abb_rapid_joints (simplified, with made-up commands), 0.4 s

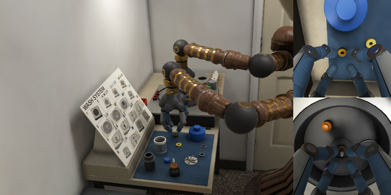R joints -69 103 83 103 76 94 14, 636 -47 936, 0 0 -100, -66 76 0, 29, tips 0 -24 179, 24 0 178, 0 24 179, -24 0 179. L joints 50 99 -81 105 101 -96 8, 659 237 920, 0 0 -100, -66 75 0, 36, tips 0 27 179, 28 0 179, 0 -28 178, -28 0 179. Torso joints 96. Camera 507 1494 1679, 19 -88 -43, -98 -17 -10
T_ROB_R: MoveAbsJ [-69.5,103.4,82.7,102.9,75.6,93.9,14.3], v10, fine, tool0;
T_ROB_R: g_MoveTo 29.2;
T_ROB_R: Set_thumb [0.0,-24.4,178.5];
T_ROB_R: Set_index [23.9,0.2,178.5];
T_ROB_R: Set_middle [-0.1,24.4,178.9];
T_ROB_R: Set_ring [-24.3,0.1,179.1];
T_ROB_L: MoveAbsJ [50.2,99.0,-80.6,105.1,101.1,-96.4,7.8], v10, fine, tool0;
T_ROB_L: g_MoveTo 35.7;
T_ROB_L: Set_thumb [0.0,27.4,178.8];
T_ROB_L: Set_index [27.6,-0.2,178.7];
T_ROB_L: Set_middle [-0.2,-27.9,178.4];
T_ROB_L: Set_ring [-28.1,0.1,179.1];
Set_torso [96.4];

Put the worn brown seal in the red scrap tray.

T_ROB_R: MoveAbsJ [-69.5,102.5,83.7,103.3,76.6,93.1,14.2], v40, fine, tool0;
T_ROB_R: g_MoveTo 29.4;
T_ROB_R: Set_thumb [0.0,-24.5,178.5];
T_ROB_R: Set_index [24.3,0.2,178.7];
T_ROB_R: Set_middle [-0.1,24.0,178.6];
T_ROB_R: Set_ring [-24.9,0.1,178.7];
T_ROB_L: g_MoveTo 35.4;
T_ROB_L: Set_thumb [0.0,27.2,178.2];
T_ROB_L: Set_index [27.9,-0.2,178.3];
T_ROB_L: Set_middle [-0.2,-28.0,178.4];
T_ROB_L: Set_ring [-28.2,0.1,178.4];
